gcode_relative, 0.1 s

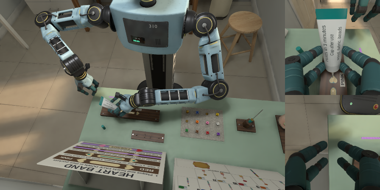R 326 -278 71, 0 0 -100, -12 99 0, 18, tips 19 -17 131, 19 17 131, -19 17 131, -19 -17 131. L 393 -120 69, 8 -81 -58, -99 -10 0, 31, tips 19 23 131, 19 -24 131, -19 -20 131, -19 21 131. Base. Camera 726 203 862, -46 -22 -86, -26 96 -10

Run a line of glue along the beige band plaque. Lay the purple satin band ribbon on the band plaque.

T1 G91 G1 X0.0 Y0.0 Z0.0 A0.0 B0.0 C0.0 S18.0
T2 G91 G1 X0.0 Y0.0 Z0.0 A0.0 B0.0 C0.0 S16.3
